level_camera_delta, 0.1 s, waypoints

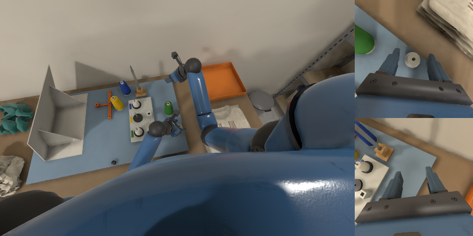R -34 617 556, -48 77 42, 66 0 76, 54. L 19 730 294, 45 80 39, 65 0 -76, 63. Base. Camera 792, 1 90 43, 100 -1 0

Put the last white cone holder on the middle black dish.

R499499500 L501517501500498499500 B500500500
